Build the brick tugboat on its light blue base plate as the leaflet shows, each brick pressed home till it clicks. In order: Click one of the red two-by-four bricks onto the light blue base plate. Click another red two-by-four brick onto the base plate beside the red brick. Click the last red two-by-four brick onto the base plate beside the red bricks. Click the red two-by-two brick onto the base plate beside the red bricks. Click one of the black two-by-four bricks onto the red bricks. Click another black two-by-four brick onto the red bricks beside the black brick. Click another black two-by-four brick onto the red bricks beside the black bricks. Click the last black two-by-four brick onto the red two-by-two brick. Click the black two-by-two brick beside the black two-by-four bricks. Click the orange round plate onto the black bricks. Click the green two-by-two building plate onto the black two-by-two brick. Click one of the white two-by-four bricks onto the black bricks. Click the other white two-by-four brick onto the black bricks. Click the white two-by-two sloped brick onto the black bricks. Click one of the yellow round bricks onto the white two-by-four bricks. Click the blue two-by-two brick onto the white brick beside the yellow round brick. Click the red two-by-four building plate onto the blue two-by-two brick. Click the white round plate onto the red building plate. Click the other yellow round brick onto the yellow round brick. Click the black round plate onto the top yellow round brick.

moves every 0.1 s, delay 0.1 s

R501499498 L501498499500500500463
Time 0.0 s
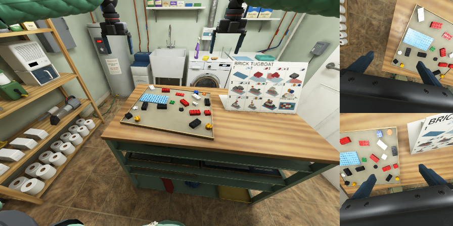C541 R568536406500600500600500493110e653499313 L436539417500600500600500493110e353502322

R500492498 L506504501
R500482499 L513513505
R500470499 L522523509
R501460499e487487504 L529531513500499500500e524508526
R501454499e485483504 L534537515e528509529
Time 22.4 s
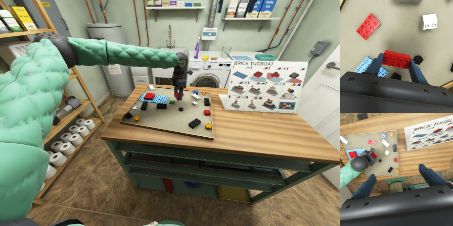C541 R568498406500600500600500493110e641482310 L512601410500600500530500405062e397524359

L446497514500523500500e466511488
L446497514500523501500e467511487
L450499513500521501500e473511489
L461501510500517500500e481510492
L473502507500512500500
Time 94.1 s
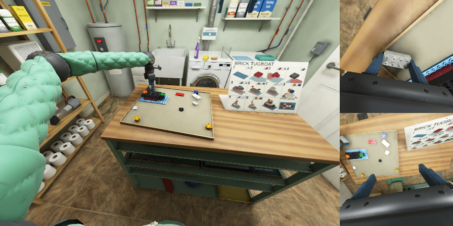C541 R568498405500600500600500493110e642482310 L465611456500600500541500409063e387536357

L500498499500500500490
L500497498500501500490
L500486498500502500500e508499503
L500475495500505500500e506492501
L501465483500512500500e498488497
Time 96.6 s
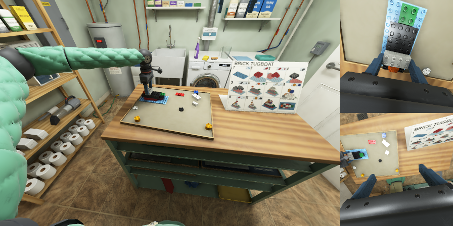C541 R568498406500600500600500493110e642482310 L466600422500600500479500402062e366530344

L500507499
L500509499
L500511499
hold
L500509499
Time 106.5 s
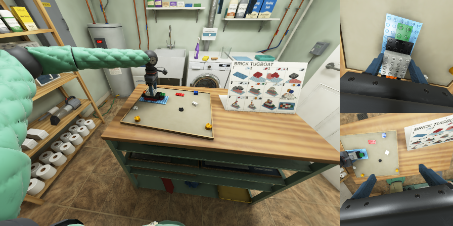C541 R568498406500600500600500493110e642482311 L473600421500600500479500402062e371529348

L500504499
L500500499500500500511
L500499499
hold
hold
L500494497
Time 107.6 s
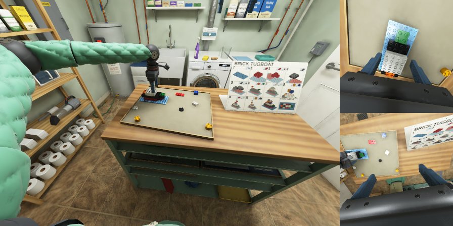C541 R568498406500600500600500493110e642482310 L479593419500600500488500401073e373525348

L555501486500481500500e543499522
L554507486500481500500e544502521
L553509486500481500500e545503520
L554511485500480500500e546504519
L554511485500480499500e547505518
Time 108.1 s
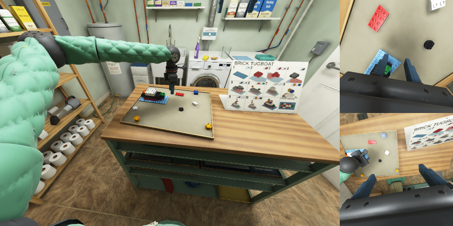C541 R568498406500600500600500493110e642482310 L507596413499600500522500403041e392522356

L553511486500481499500e547506516
L553511485500481499500e550506515
L551512486501482500500e549508513
L546510488501483500500e546509511
L537508489500486499500e537508508
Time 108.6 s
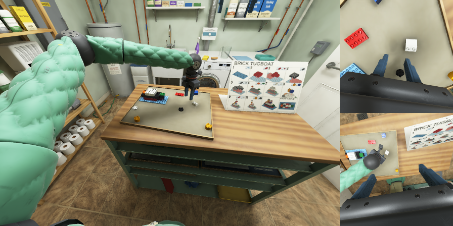C541 R568498406500600500600500493110e641482310 L534602406499600500553501415041e415522364

L526505492500490499500
L512502496
L504500498
hold
L499498499500500500500
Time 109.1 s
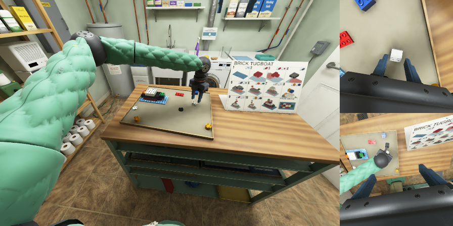C541 R567498406500600500600500493110e641482310 L544605404500600500563500422041e426523366

L499500499
L499507499500499500500
L500514499
L499515499500499500500
L499511499
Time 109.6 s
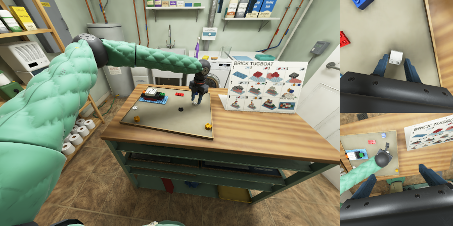C541 R568498406500600500600500493110e641482310 L544609404500600500564500423041e426525366

L499505499
hold
hold
L499498499500499499460
hold
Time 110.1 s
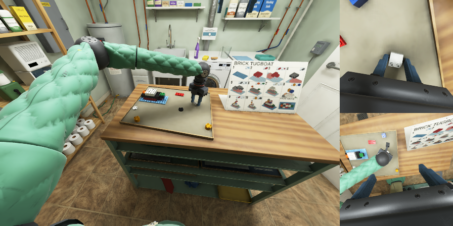C541 R568498405500600500600500493110e641482310 L544611404500600500564500423041e427527367

L499499500500500500500
hold
L499496499
L498487499500501500500
L495477500501503500500e501494499
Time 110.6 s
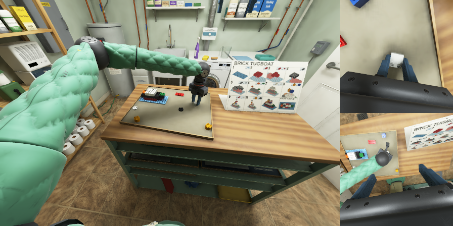C541 R568498406500600500600500493110e641482310 L544611404500600500565500424030e426527367

L482473503500509500500e489493497
L467473506500515500500e475495495
L455479509500519500500e464501494
L451484511500520500500e464504494
L450487512500520500500e464505493
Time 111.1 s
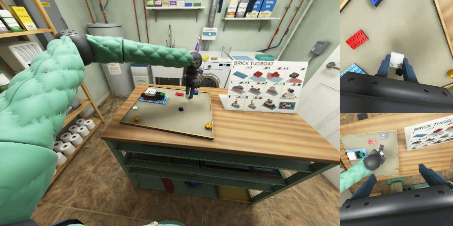C541 R567498406500600500600500493110e641482310 L530599407500600501545501411030e415522364

L451488511500519500500e463506491
L451488511500519500500e464506490
L449488511500520501500e466507490
L448488511500520501500e467507489
L448489511500520500500e468507488
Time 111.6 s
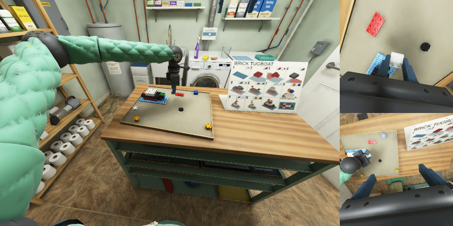C541 R568498406500600500600500493110e642482310 L505594413500600501511501401030e394522357

L452490511500519500500e472508489
L457492510500517500500e477508491
L467498507500513500500
L477501505500509500500
L488502502500505501500
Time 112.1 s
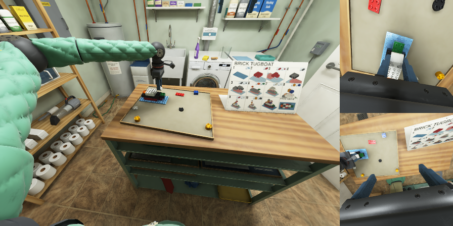C541 R568498406500600500600500493110e642482310 L484591418501600500482500402030e378524350

hold
hold
hold
L501504498
L501510498
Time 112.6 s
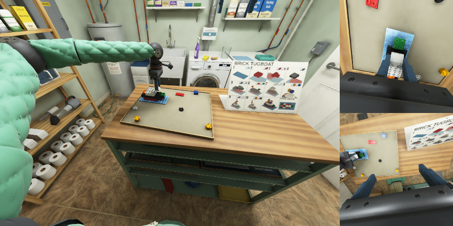C541 R568498406500600500600500493110e642482310 L482592419500600500479500402030e376525349

L500512498
L500510499
L499508499
L498506499e505505504
L498505499
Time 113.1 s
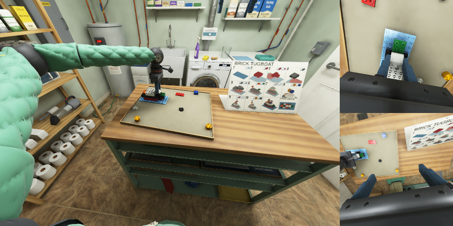C541 R568498406500600500600500493110e642482310 L482598419500600500479500402030e376528350

L499505499
L499507499
L499506499
L499506499
L499507499
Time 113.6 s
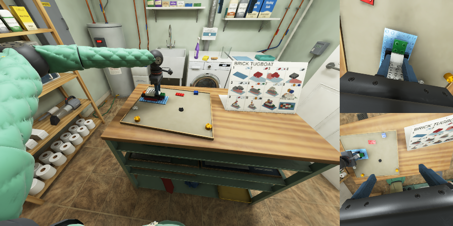C541 R568498406500600500600500493110e642482310 L481600419500600501479501402030e376529350

L500506499
hold
hold
L499502499
L499499499500500500511
hold
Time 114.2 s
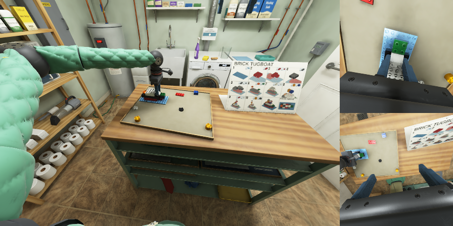C541 R568498406500600500600500493110e642482311 L481601419500600501479501402030e376529351

hold
hold
hold
hold
L500496499
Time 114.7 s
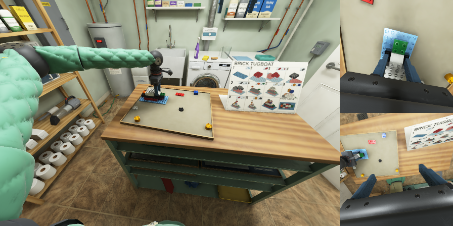C541 R568498406500600500600500493110e642482310 L481601419500600500479500402041e375529350

L500485499
L499474496500499500500e504491500
L493473483500494500500e494489494
L485481468500488500500e483493488
L478493457500483500500e473497482
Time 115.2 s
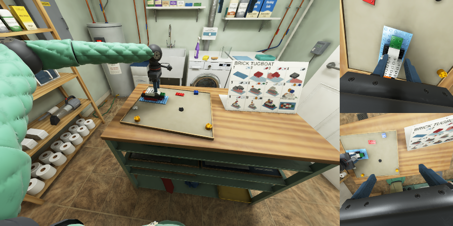C541 R568498405500600500600500493110e642482310 L479592414500600500484500401041e374525348

L475506452500481500500e469505480
L474513449499481500500e468509479
L475515448499480500500e469508478
L476515449499480500500e471508478
L476516450499481500500e471510477
